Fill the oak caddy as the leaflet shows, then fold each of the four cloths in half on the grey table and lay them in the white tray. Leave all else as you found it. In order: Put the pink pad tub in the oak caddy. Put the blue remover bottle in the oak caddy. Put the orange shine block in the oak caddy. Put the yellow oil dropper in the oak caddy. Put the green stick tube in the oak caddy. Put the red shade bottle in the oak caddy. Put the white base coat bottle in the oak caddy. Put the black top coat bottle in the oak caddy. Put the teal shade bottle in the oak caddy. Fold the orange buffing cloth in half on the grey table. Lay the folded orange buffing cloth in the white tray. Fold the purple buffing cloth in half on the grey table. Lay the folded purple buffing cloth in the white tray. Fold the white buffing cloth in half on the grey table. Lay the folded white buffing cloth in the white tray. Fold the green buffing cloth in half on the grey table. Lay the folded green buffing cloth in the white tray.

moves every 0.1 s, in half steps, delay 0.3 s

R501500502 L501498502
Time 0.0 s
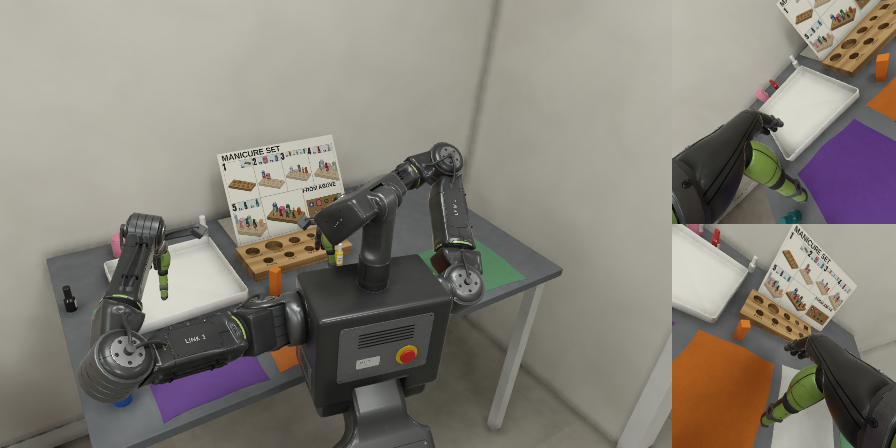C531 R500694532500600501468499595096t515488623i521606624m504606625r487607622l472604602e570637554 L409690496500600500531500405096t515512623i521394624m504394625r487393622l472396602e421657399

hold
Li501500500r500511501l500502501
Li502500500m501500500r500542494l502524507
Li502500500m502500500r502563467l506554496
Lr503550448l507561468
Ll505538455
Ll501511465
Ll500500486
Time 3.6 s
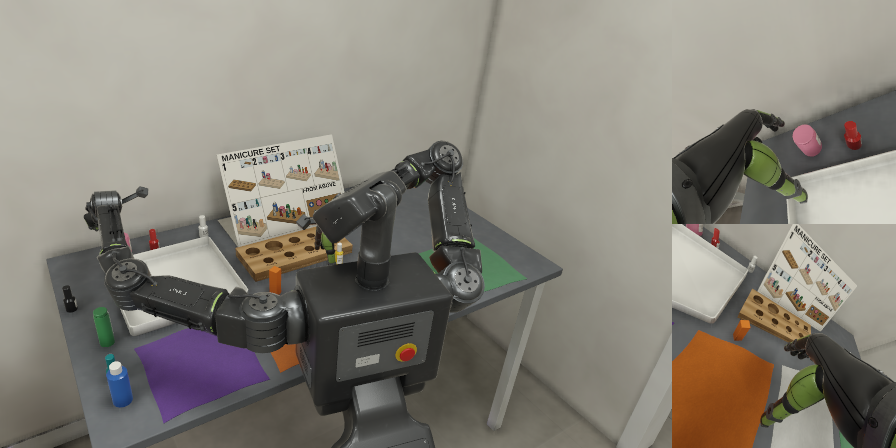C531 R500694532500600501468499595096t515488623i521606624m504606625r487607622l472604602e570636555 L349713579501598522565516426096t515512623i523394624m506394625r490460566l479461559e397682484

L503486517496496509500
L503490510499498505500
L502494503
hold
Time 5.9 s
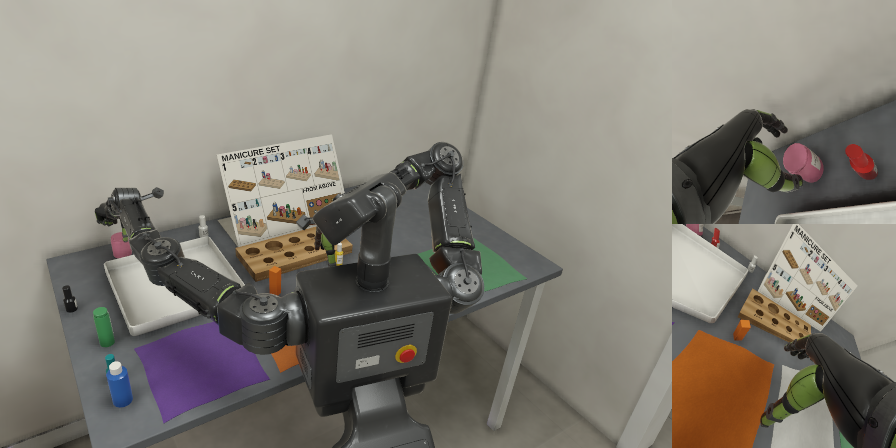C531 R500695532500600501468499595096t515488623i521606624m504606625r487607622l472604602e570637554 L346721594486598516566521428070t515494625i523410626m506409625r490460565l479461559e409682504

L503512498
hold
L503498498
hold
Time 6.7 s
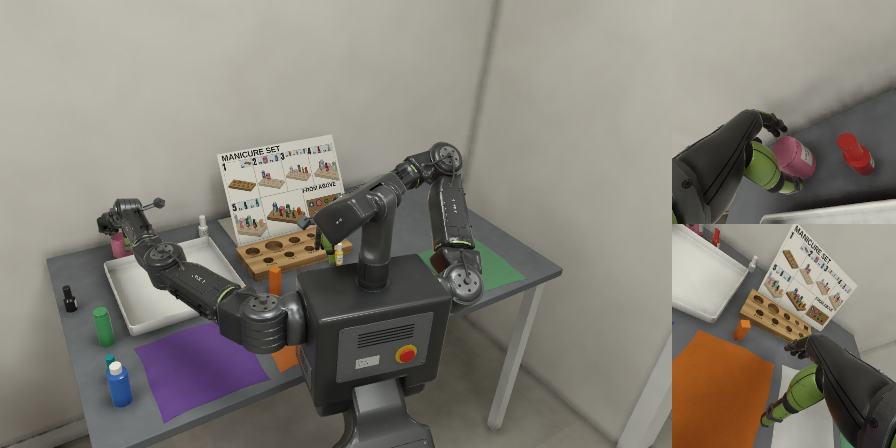C531 R500694532500600501468499595096t515488623i521606624m504606625r487607622l472604602e570637554 L346728595486598516566521428075t515498625i524408626m506408625r490460566l479461560e409686505

L503498498t500496500i500504500m500505500
Lt500496500m500505500
Lt500496500i500504500m501505500
Lt500496500i500504500m501505500
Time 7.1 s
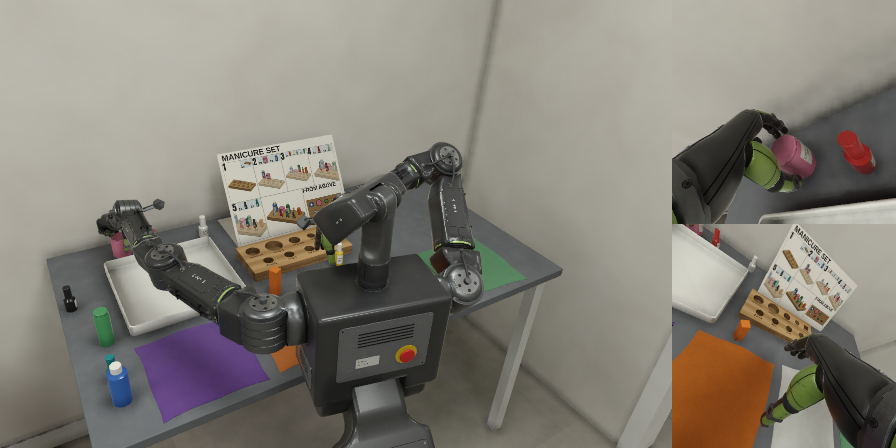C531 R500694532500600501468499595096t515488623i521606624m504606625r487607622l472604602e570637554 L345729594486598516566521428068t515495625i524411626m506412625r490460566l479461560e410686505

Lt500496500i500504500m500505500
Lt500496500i500504500m500505500
Lt500496500i500505500m500505500
Lt500496500i500505500m500505500
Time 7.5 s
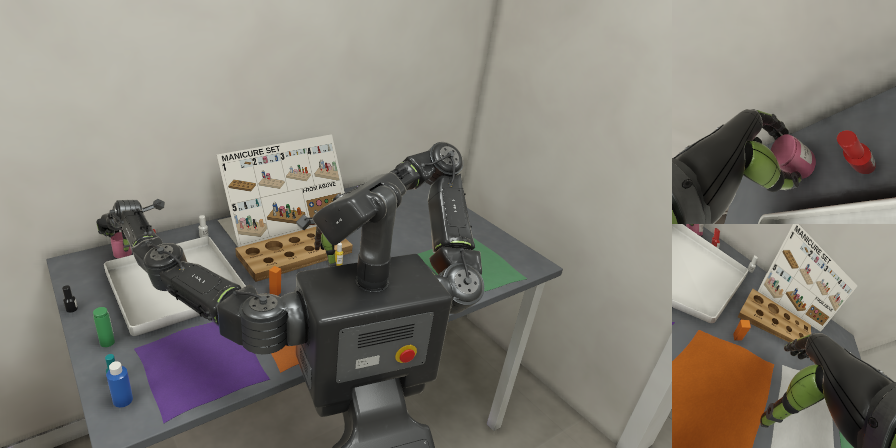C531 R500694532500600501468499595096t515488623i521606624m504606625r487607622l472604602e570637554 L345729594486598516566521428057t515490625i524416626m507419625r490460566l479461560e409687505

Lt500501500i500505500m500500499
Li500506500
Lt500497500i500501500m500502500
Lt500490499i499502499m500505499r500500498l500500498
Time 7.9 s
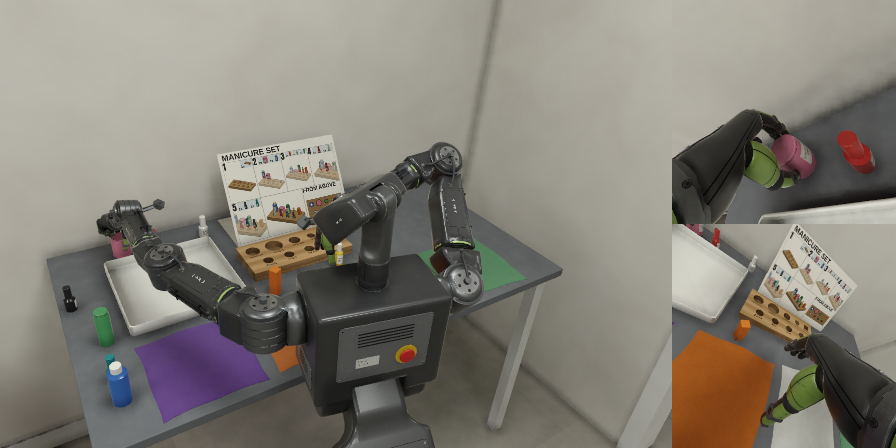C531 R500694532500600501468499595096t515488623i521606624m504606625r487607622l472604602e570637554 L345729594486598516566521428050t515487625i524421626m507423626r490460566l479461560e409686505

Lt501484498i499505499m500508499r500500497l501500497
Lt501484498i499507499r500500497
Lt501484498i500508499m500509498r500500497l501499497
L503492498r500500497
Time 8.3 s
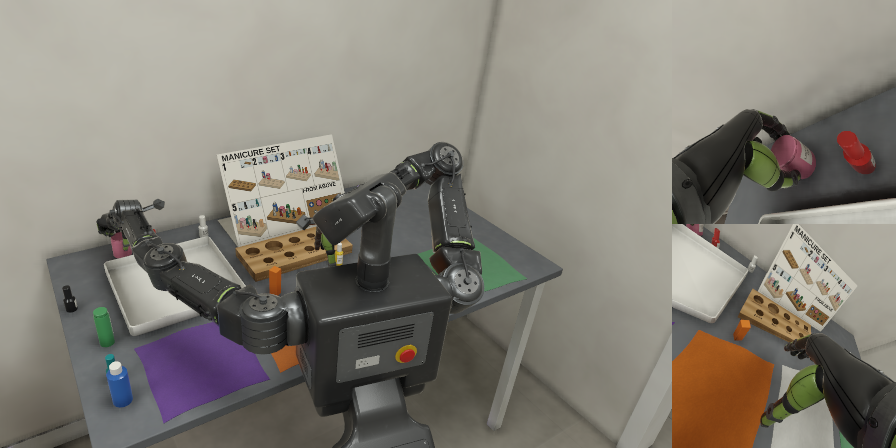C531 R500694532500600501468499595096t515488623i521606624m504606625r487607622l472604602e570637554 L345729594486598516566521428049t515487625i524424626m506424625r490460566l479461559e409686505

L505474497r500500497l500500498
L508452493i499507499r500500497l500500498
Re498500501 L518430483501504502500e470470460
L530420471500510500500r500499497l500499498e460466435
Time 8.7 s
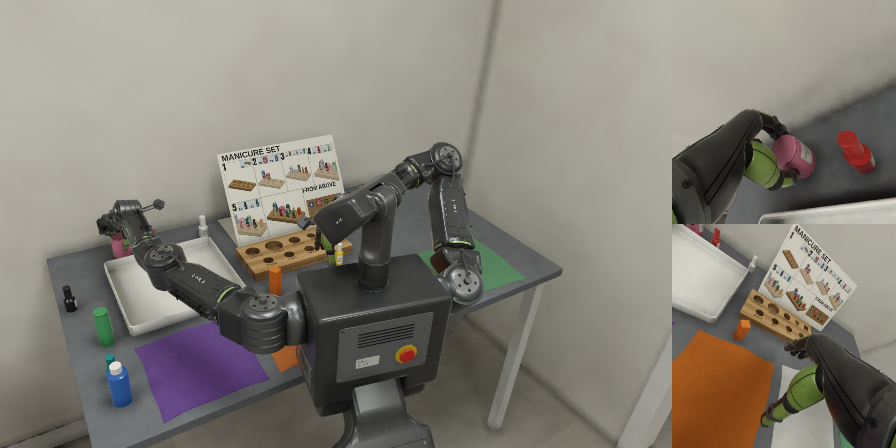C531 R500694532500600501468499595096t515488623i521606624m504606625r487607622l472604602e570637554 L345729594486598516566521428047t515486624i524424625m507425625r490460562l479460556e409686505

L547430457500516500500
L562448448500522500500
L572462445500528500500r499499499l500499498
L579468450499530498500
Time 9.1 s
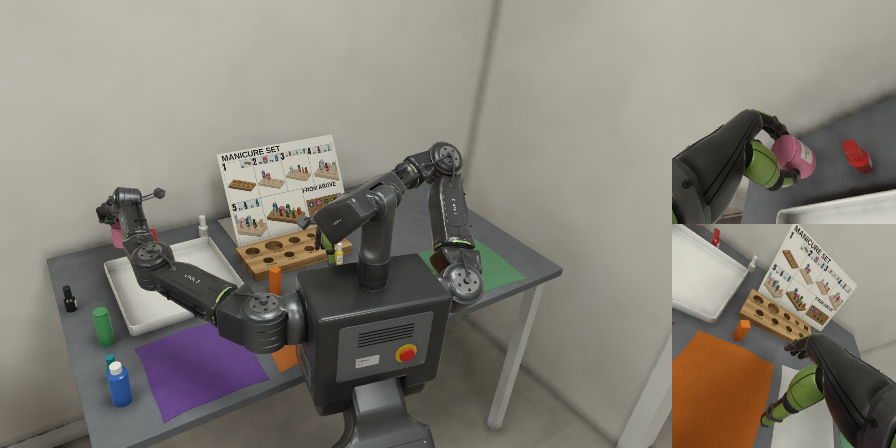C531 R500694532500600501468499595096t515488623i521606624m504606625r487607622l472604602e570636554 L349716592486598516563522426047t515486625i524424625m507425625r491460559l479460553e403681496

L587478466499532498500
L593486485499534498500r500499499
L597494500499536498500
L596498507499536498500
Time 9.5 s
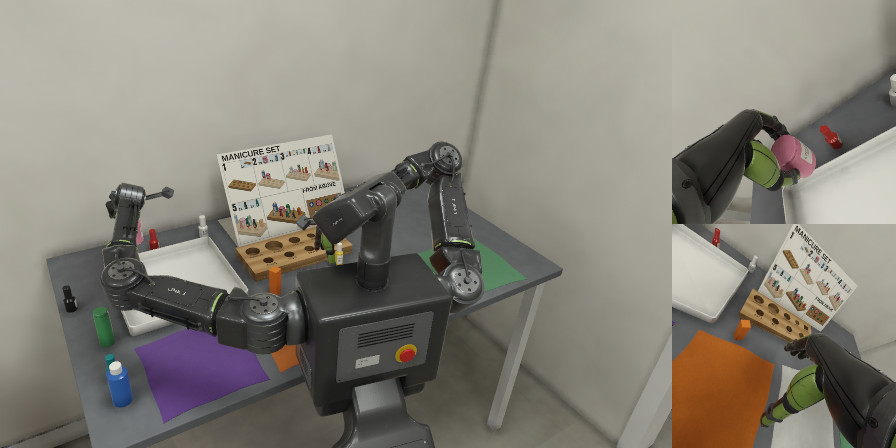C531 R500695532500600501468499595096t515488623i521606624m504606625r487607622l472604602e570636554 L361708582488597519551522417047t515486625i524424625m507425625r490459557l478459552e395680477

L596500509499536498500e501500497
L596498509500536500500e501498502
L596498507500536500500e501502506
L596500507500536500500e504500514
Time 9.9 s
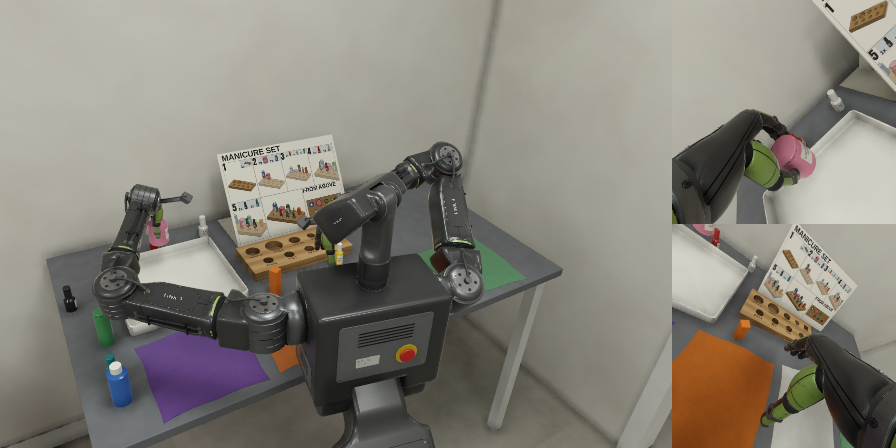C531 R500695532500600501468499595096t515488623i521606624m504606625r487607622l472604602e570637554 L383706579494598521526522406047t515486625i524424625m507425625r490458556l478458551e394681472

L596500509500536500500
L596498509499534498500
L595498512499534498500
L595500517500534500500
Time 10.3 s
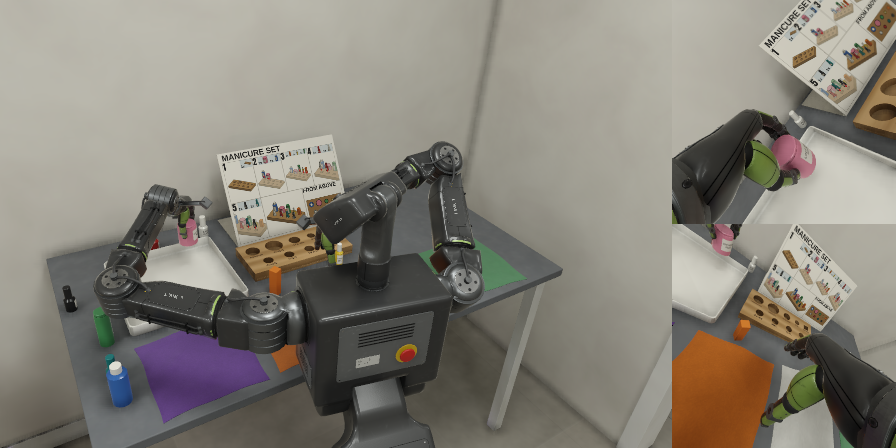C531 R500694532500600501468499595096t515488623i521606624m504606625r487607622l472604602e570637554 L403707581499598522500522402047t515486625i524424625m507425625r490458556l478458551e394680474

L594502527500532500500
L590502536502528499500
L587502542502526499500e527500558
L587504542500524500500
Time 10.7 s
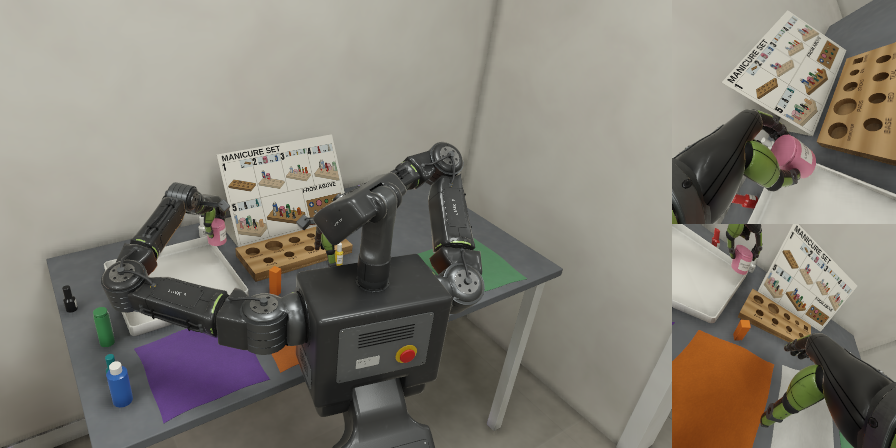C531 R500694532500600501468499595096t515488623i521606624m504606625r487607622l472604602e570637554 L424707584505598521475521406047t515486625i524424625m507425625r490458556l478458551e396681481

L588502544500524500500
L585506543500524500500
L576510539500522500500
L560520532500518500500
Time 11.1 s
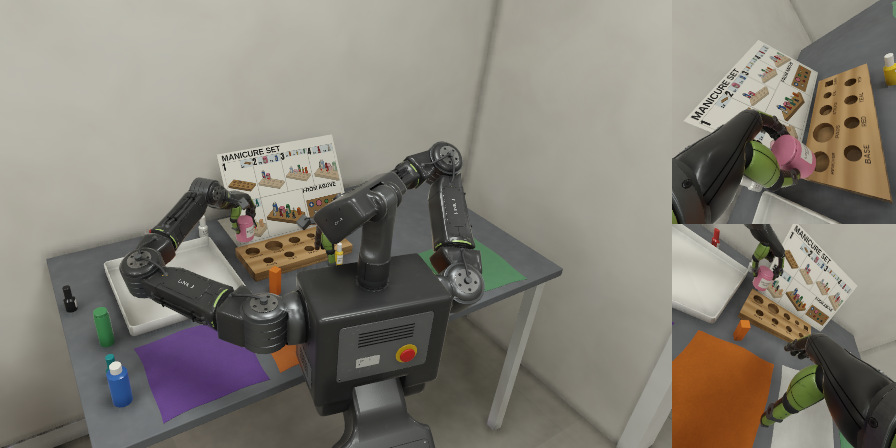C531 R500694532500600501468499595096t515488623i521606624m504606625r487607622l472604602e570636554 L443708593510598519457522413047t515486625i524424625m507425625r490458556l478458551e402682494

L535526517
L514526504
L503516498503500501500
hold
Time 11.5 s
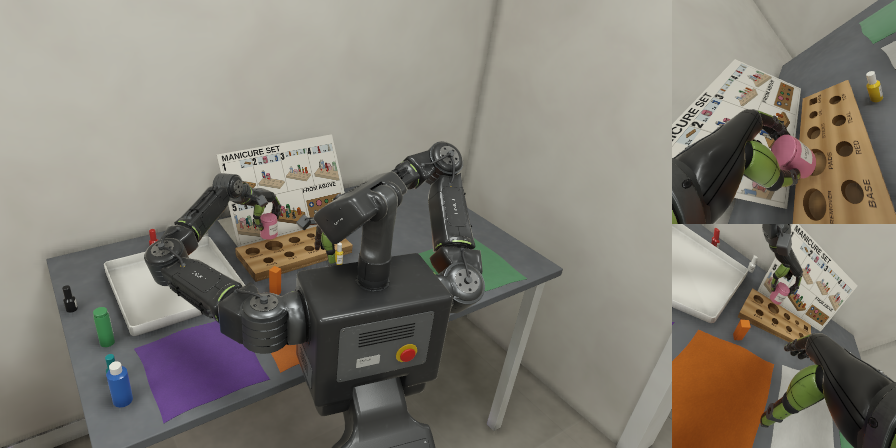C531 R500695532500600501468499595096t515488623i521606624m504606625r487607622l472604602e570636554 L459711601513598517443521421047t515486625i524424625m507425625r490458556l478458551e411684507

hold
L502498499
hold
hold
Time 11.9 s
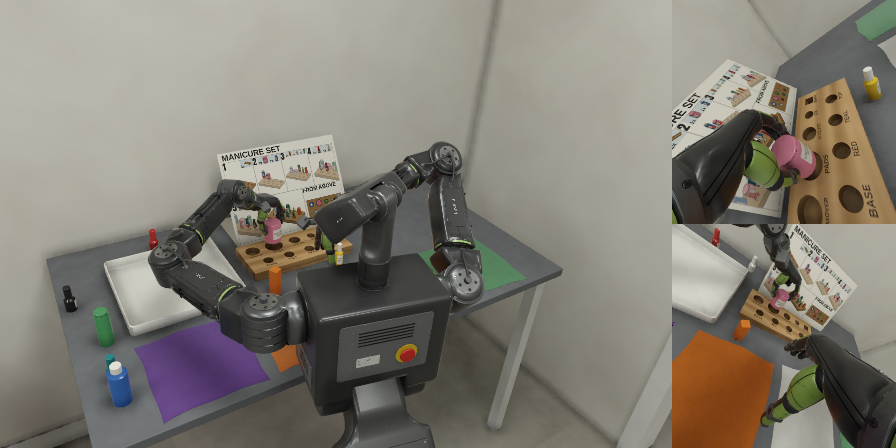C531 R500694532500600501468499595096t515488623i521606624m504606625r487607622l472604602e570636554 L460716602513598518442522422047t515486625i524424625m507425625r490458556l478458551e411686507

hold
L500498500
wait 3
L506504499
L507510500e501498502
L507514500
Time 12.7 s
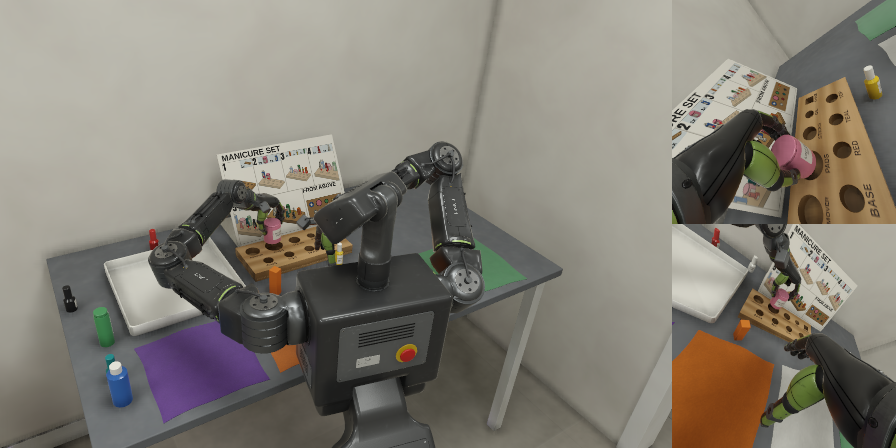C531 R500695532500600501468499595096t515488623i521606624m504606625r487607622l472604602e570636554 L460716602513598518442522421047t515486625i524424625m507425625r490458556l478458551e411687507

L504512500
L503510498
L502508499
hold
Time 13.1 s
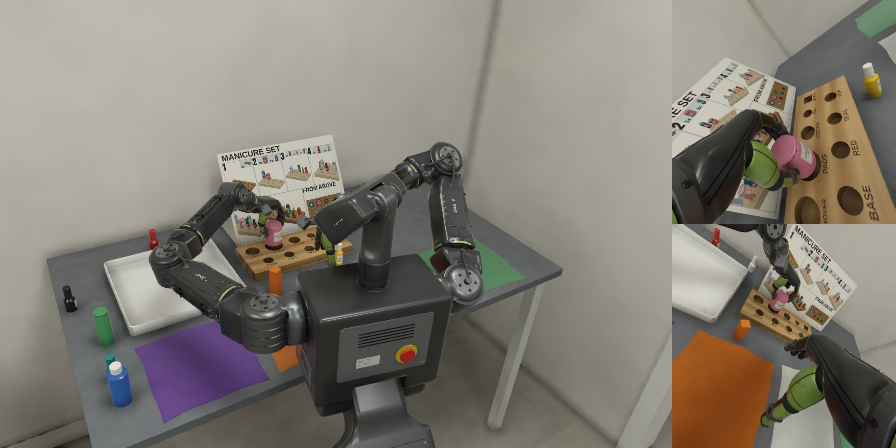C531 R500695532500600501468499595096t515488623i521606624m504606625r487607622l472604602e570637554 L461718603513598518442522421047t515486625i524424625m507425625r490458556l478458551e411687507

hold
hold
L503504498
L503510498
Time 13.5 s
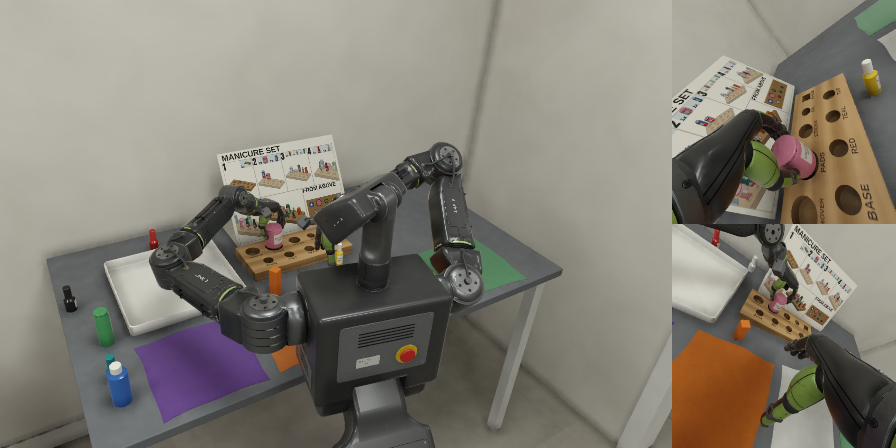C531 R500694532500600501468499595096t515488623i521606624m504606625r487607622l472604602e570637554 L461720603513598518442522421047t515486625i524424625m507425625r490458556l478458551e411688507

L502512499
L502512499
L502514499
L502514499
L502510499
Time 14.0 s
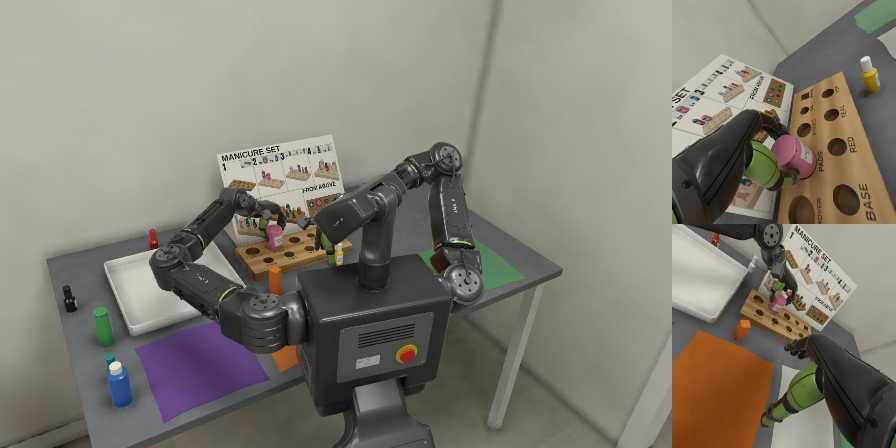C531 R500694532500600501468499595096t515488623i521606624m504606625r487607622l472604602e570637554 L461722603513598518442522421047t515486625i524424625m507425625r490458556l478458551e411689507

L502508499
L502506499
hold
L502500499
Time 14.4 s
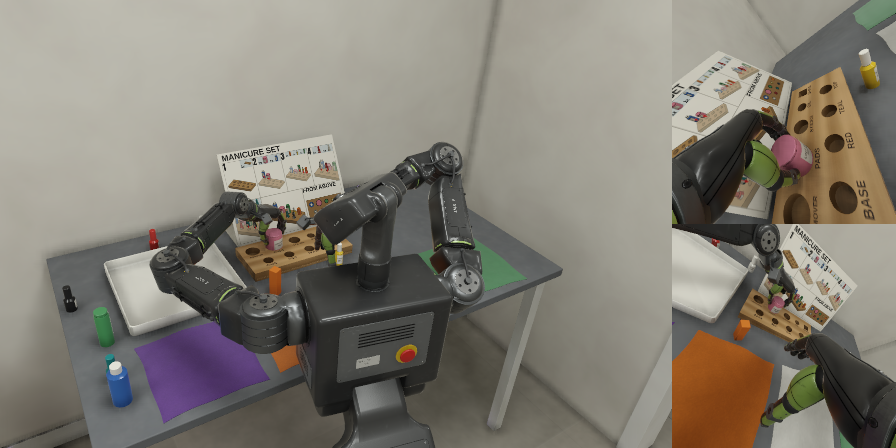C531 R500695532500600501468499595096t515488623i521606624m504606625r487607622l472604602e570637554 L461725603513598518442522421047t515486625i524424625m507425625r490458556l478458551e411690507

hold
hold
Lt501488498i499505499m499507498r500499500
Lt500496500i500502500m500502500
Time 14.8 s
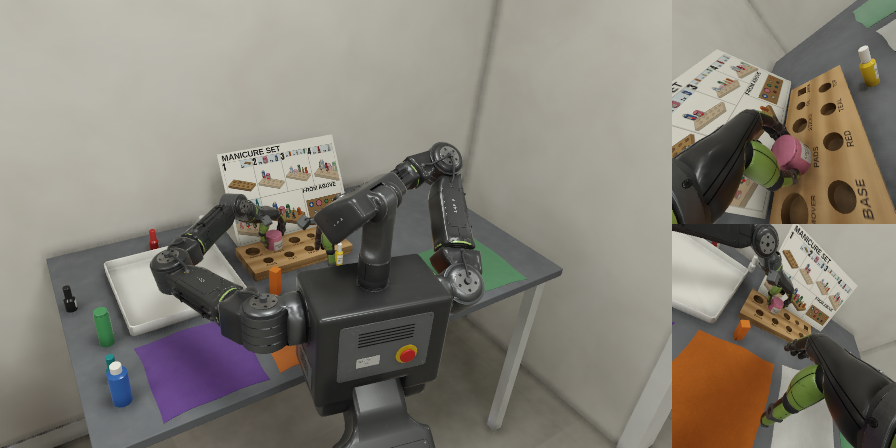C531 R500694532500600501468499595096t515488623i521606624m504606625r487607622l472604602e570637554 L461727603513598518442522421047t515486625i524424625m507425625r490458556l478458551e412691507

Lt500501500i500499500m500499500r500501500
Lt500503500i500497500m501497500r500501500
Lt500505500i500495500m500495500
Lt500509500i500489500m500488500r500500503l500500503
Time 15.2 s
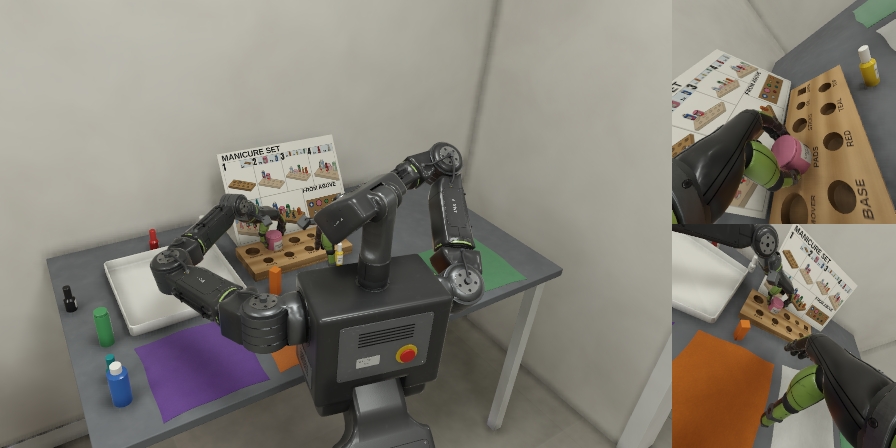C531 R500694532500600501468499595096t515488623i521606624m504606625r487607622l472604602e570637554 L461727603513598518442522421047t515487624i524424625m506425625r490457556l478458551e412691507

Lt500505500i500491500m500491500r500501504l500501503
Lt500502500m500494500r500501507l501502506
Lt500499500l500501503
Lr500500504
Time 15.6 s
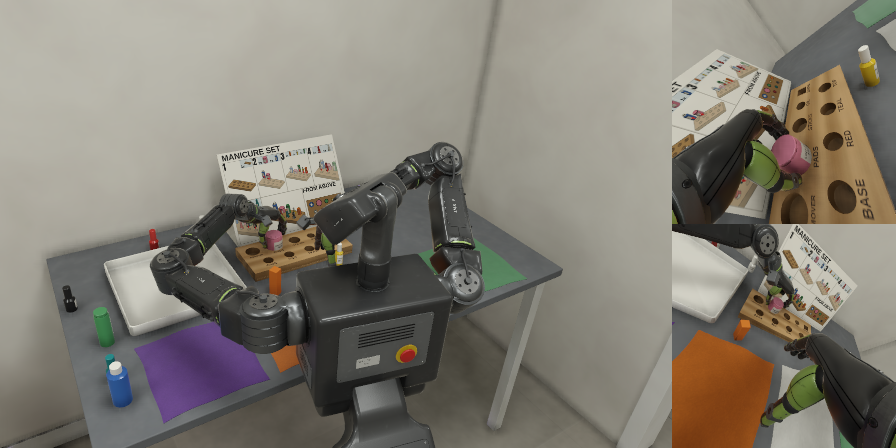C531 R500695532500600501468499595096t515488623i521606624m504606625r487607622l472604602e570637554 L461727603513598518442522421064t515494625i524415626m507415625r490459558l478459552e412691507

Ll500500502
Lr500500502
hold
L502494496l500500501
L502476496l500500501
L501452497
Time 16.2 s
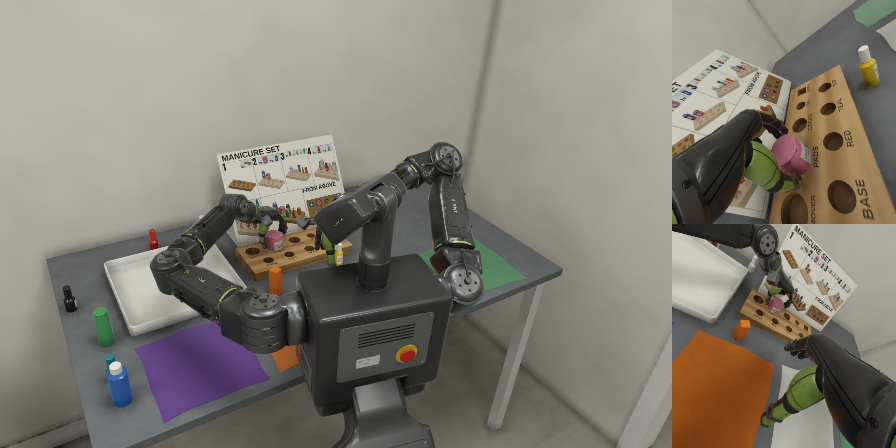C531 R500694532500600501468499595096t515488623i521606624m504606625r487607622l472604602e570637554 L461727603513598518442522421067t515494625i524413625m507412625r490459565l478460557e412691507

L498430492
L489420481498496501500l501501501e488456491
L471432461497492502500
L455452443495488503500
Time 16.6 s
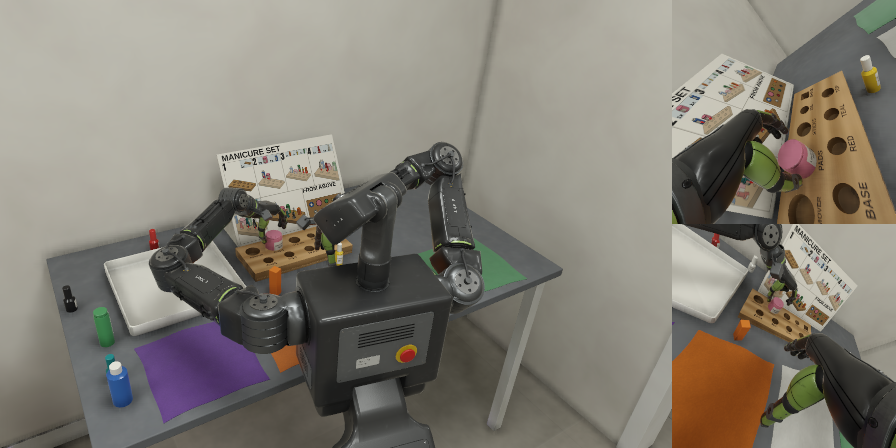C531 R500695532500600501468499595096t515488623i521606624m504606625r487607622l472604602e570637554 L461720602513598518442522421067t515494625i524413625m507412625r490459566l478460559e411689507

L447468432493484504500
L445476428492484502500
L444478431494484501500
L446478430495486503500
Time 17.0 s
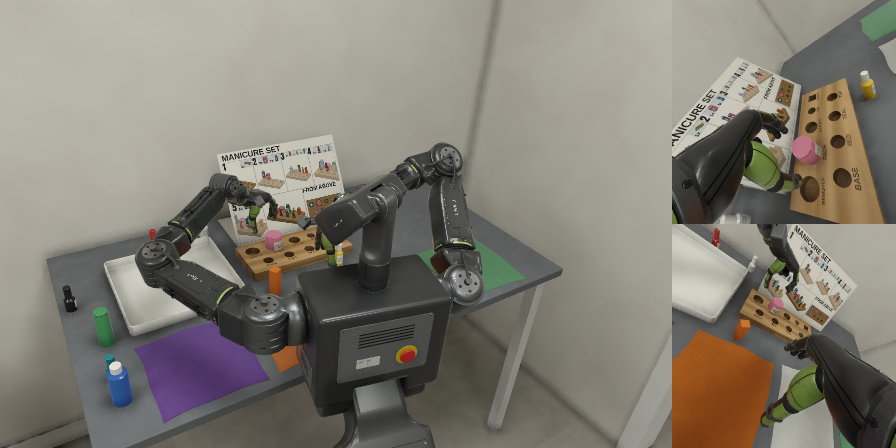C531 R500694532500600501468499595096t515488623i521606624m504606625r487607622l472604602e570637554 L453708593510598516447519417067t515494625i524412625m507412625r490460566l479461560e406682501

L447478429493486504500e473486433
L447480429493486504500e476486431
L449484428492486502500e479492427
L450490425494488501500
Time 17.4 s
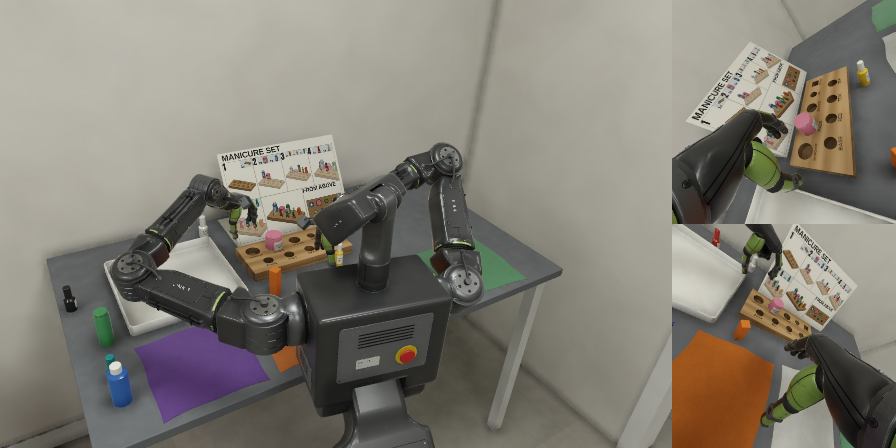C531 R500694532500600501468499595096t515488623i521606624m504606625r487607622l472604602e570637554 L440703578506599513457514411067t515494625i524412625m507412625r490460566l479461560e398680486

L451492422497490502500
L454496420496492500500
L456496419494492501500
L455496422494492501500
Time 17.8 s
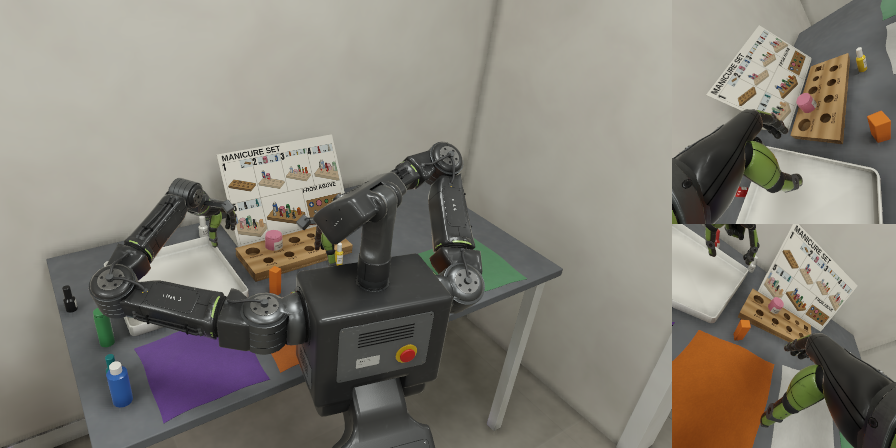C531 R500695532500600501468499595096t515488623i521606624m504606625r487607622l472604602e570637554 L429701562503599509466510406067t515494625i524412625m507412625r490460566l479461560e393678470

L455496422496492500500
L454496420496492500500
L452496421497490502500
L454496420497490502500
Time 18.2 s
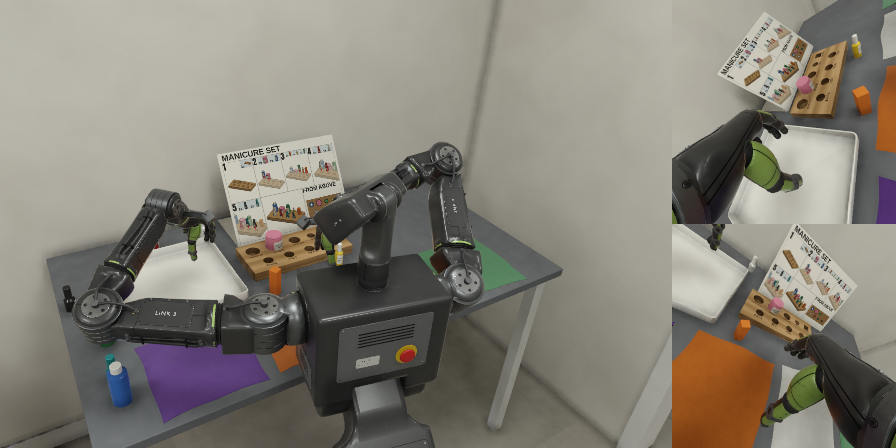C531 R500694532500600501468499595096t515488623i521606624m504606625r487607622l472604602e570637554 L418700545502600506472507404067t515494625i524412625m507412625r490460566l479461560e392679453

L454496420496492500500
L455496422496492500500
L453498423496492500500
L454498420494492501500e525512439
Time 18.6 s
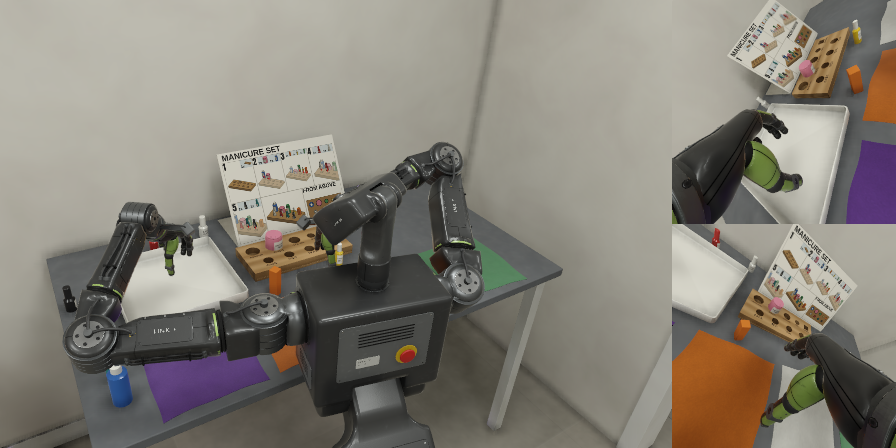C531 R500694532500600501468499595096t515488623i521606624m504606625r487607622l472604602e570637554 L407700527501600505479505402067t515494625i524412625m507412625r490460566l479461560e395681435

L458498420496492500500e530516444
L465498419496492500500e532518444
L475498413e535518445
L487498410498498501500
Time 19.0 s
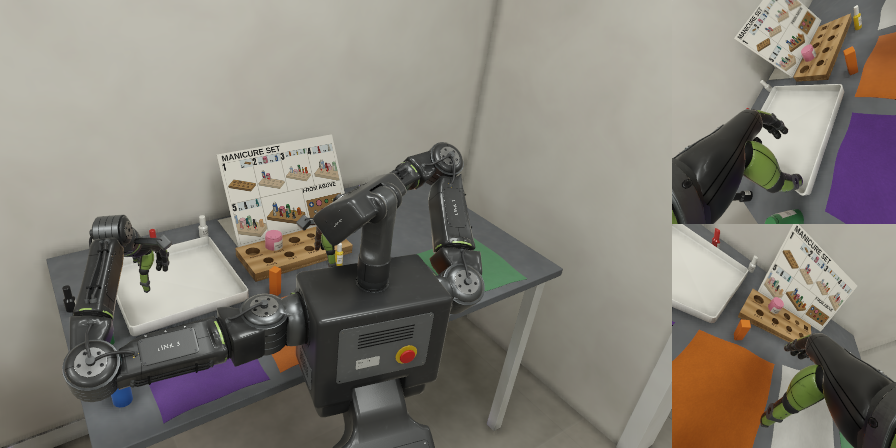C531 R500695532500600501468499595096t515488623i521606624m504606625r487607622l472604602e570637554 L397700510501600501485501401067t515494625i524412625m507412625r490460566l479461560e400683420

L498500409
L503502408
L503502408
L503500408e552524454
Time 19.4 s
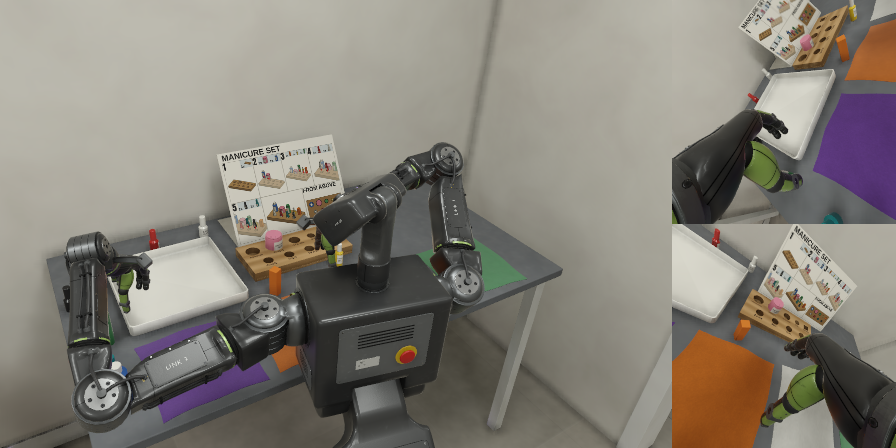C531 R500694532500600501468499595096t515488623i521606624m504606625r487607622l472604602e570637554 L392700493500600501488501401067t515494625i524412625m507412625r490460566l479461560e408687408

L503500408e548526463
L503504413
L502510423
L500516436
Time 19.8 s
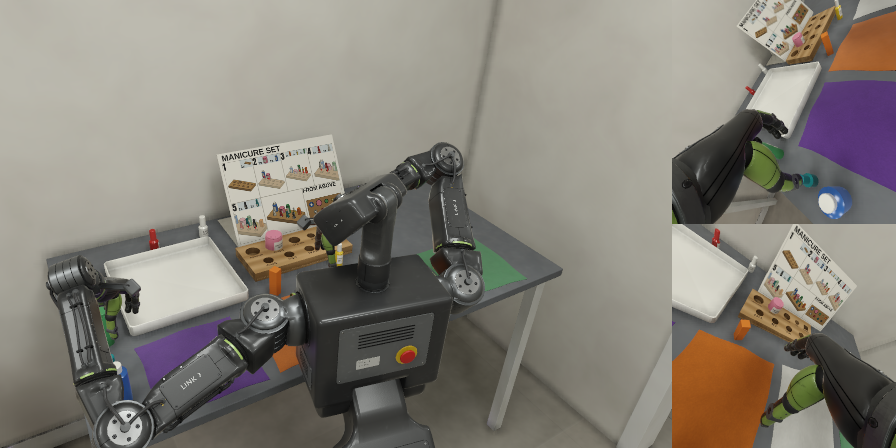C531 R500694532500600501468499595096t515488623i521606624m504606625r487607622l472604602e570637554 L393700470500600501488501401067t515494625i524412625m507412625r490460566l479461560e420691396

L501522462
L502526487
L501516502
hold
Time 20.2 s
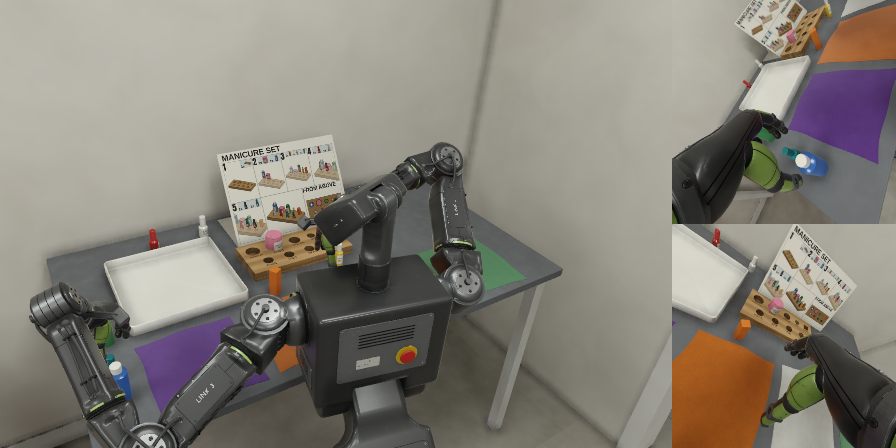C531 R500694532500600501468499595096t515488623i521606624m504606625r487607622l472604602e570637554 L392703454500600501489501401067t515494625i524412625m507412625r490460566l479461560e430696389

hold
L501498502
hold
hold
L500498504
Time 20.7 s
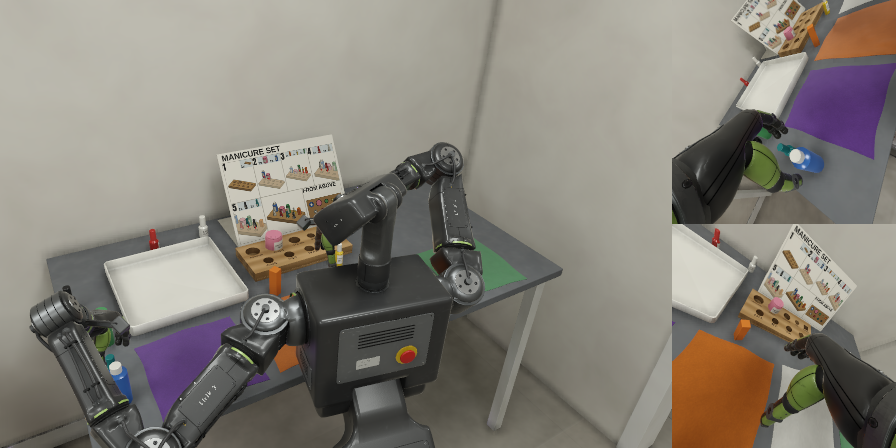C531 R500694532500600501468499595096t515488623i521606624m504606625r487607622l472604602e570637554 L393706454500600500488500401067t515494625i524412625m507412625r490460566l479461560e432697388

L501498506
hold
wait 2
L501518502
L501536502
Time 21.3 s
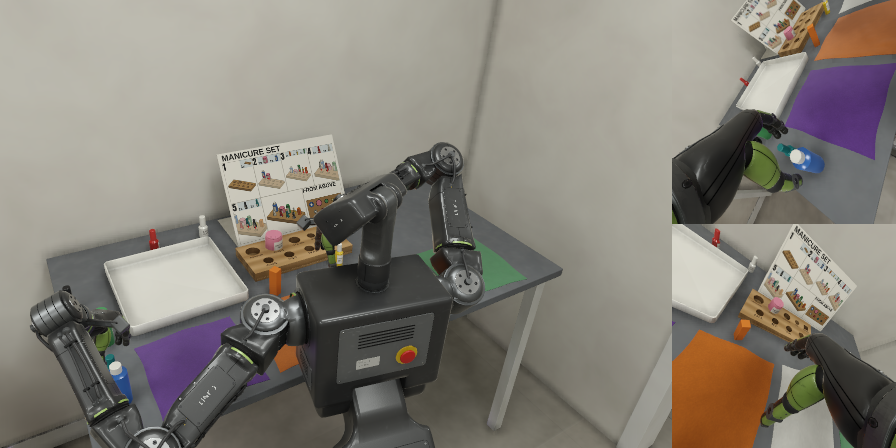C531 R500694532500600501468499595096t515488623i521606624m504606625r487607622l472604602e570637554 L393706454500600500488500401067t515494625i524412625m507412625r490460566l479461560e432697388

L501544502
L501544502e515524498
L503542501
L503538501
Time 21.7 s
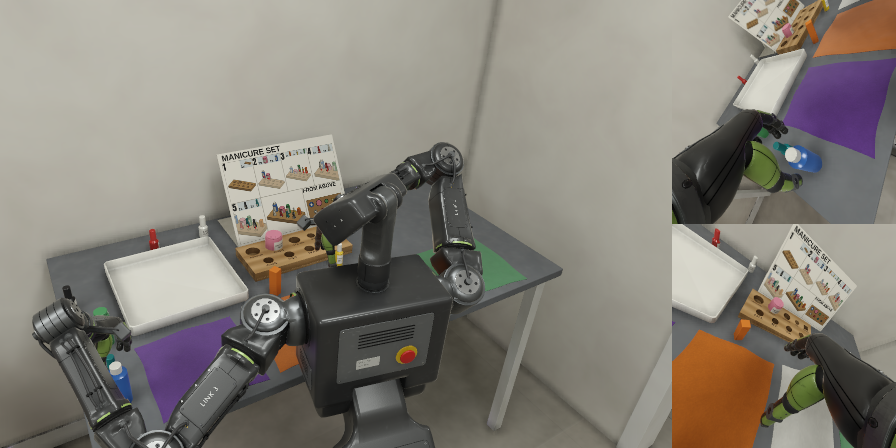C531 R500694532500600501468499595096t515488623i521606624m504606625r487607622l472604602e570637554 L392712454500600500488500401067t515494625i524412625m507412625r490460566l479461560e434699387

L503524501
L502508503
hold
hold
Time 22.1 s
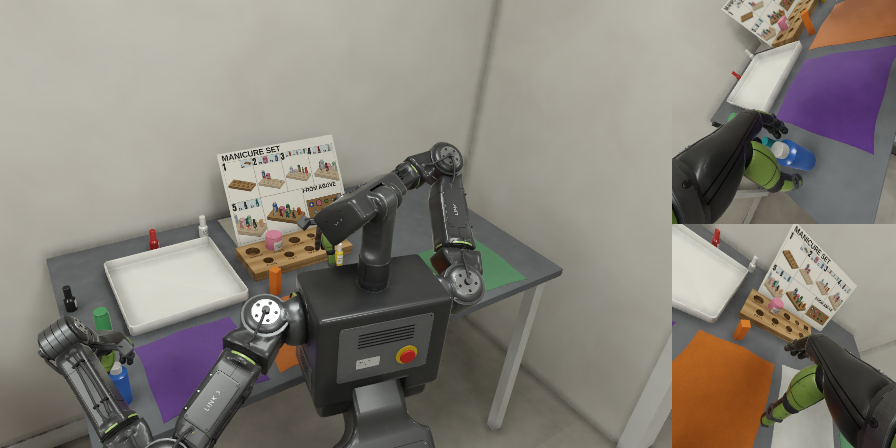C531 R500694532500600501468499595096t515488623i521606624m504606625r487607622l472604602e570637554 L393720454500600500488500401067t515494625i524412625m507412625r490460566l479461560e437703387

Lt500496500i500505500m500505500
hold
Lt500496500i500505500m500505500
Lt500496500i500505500m500505500
Lt500496500i500505500m500505500
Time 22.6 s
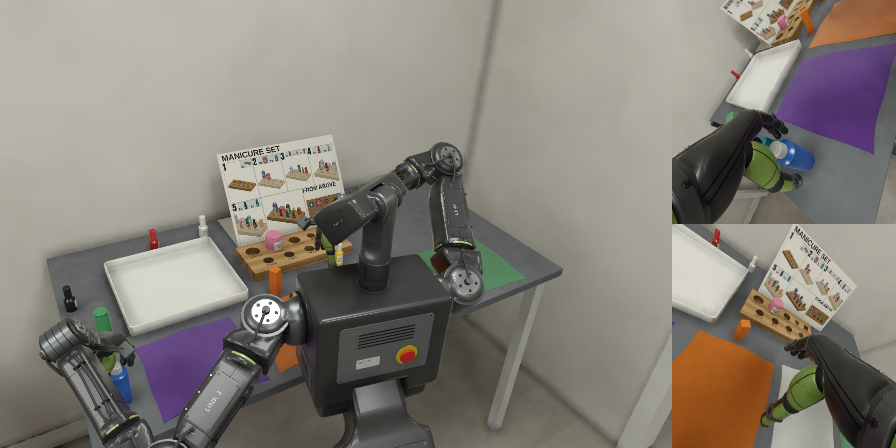C531 R500694532500600501468499595096t515488623i521606624m504606625r487607622l472604602e570637554 L393721454500600500488500401065t515493625i524413625m507413625r490460566l479461560e438703386

Lt500496500i500505500m500505500
Lt500496500i500505500m500505500
Lt500496500i500505500m500505500
Lt500496500i500505500m500505500
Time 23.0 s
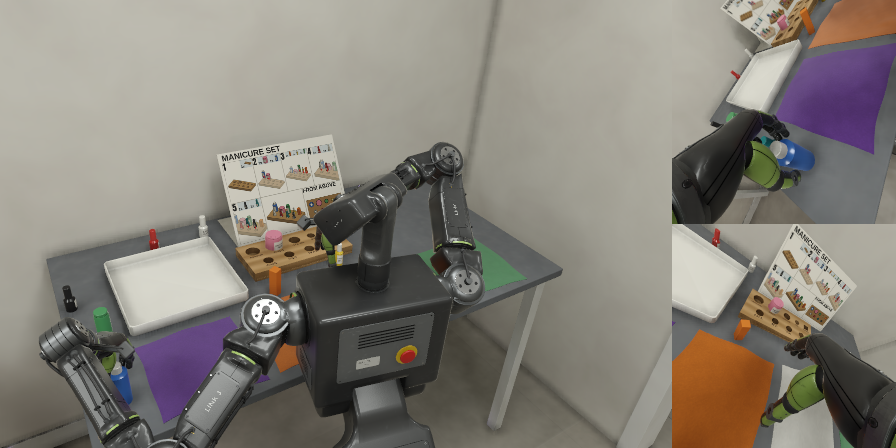C531 R500694532500600501468499595096t515488623i521606624m504606625r487607622l472604602e570637554 L393721454500600500488500401053t515488625i524421625m507420626r490460566l479461560e438703386

Lt500496500i500505500m500505500
Lt500495500i500505500m500506500
Lt500495500i500506500m499500500
Lt500499500i500501500m500501500
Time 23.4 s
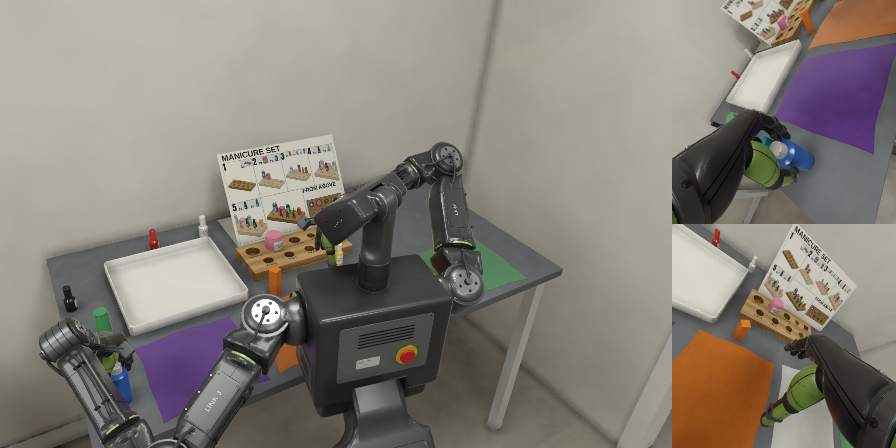C531 R500694532500600501468499595096t515488623i521606624m504606625r487607622l472604602e570637554 L393721454500600500488500401042t515483625i524427626m507426626r490460566l479461560e438703386

Lt500493499i499503499m500504498r500500499l500500499
Lt501488498i499505499m500507498r500500497l500500497
Lt501489498i499505499l501500497
Lt501489498i499506499m500507499r500500497
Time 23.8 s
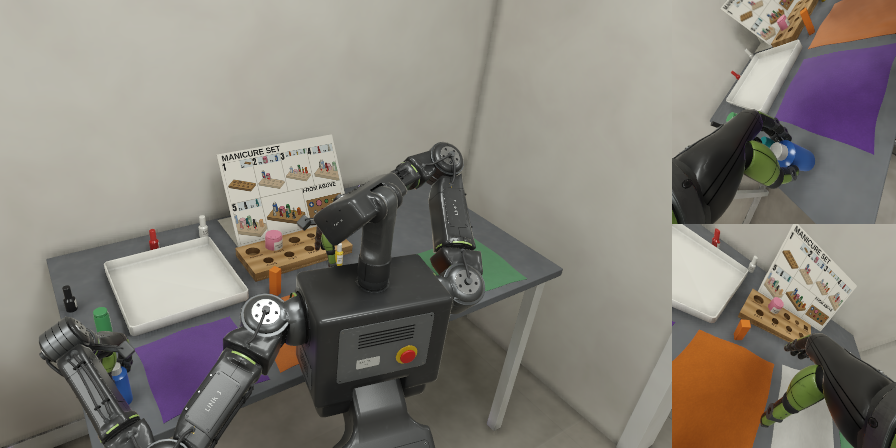C531 R500694532500600501468499595096t515488623i521606624m504606625r487607622l472604602e570637554 L393721454500600500488500401038t515482625i524430626m506428626r490460566l479461560e438703386

Lm500507498r500500497l501499497
hold
Lt500489498r500500497l500500498
Lt500488498r500500497l500500498
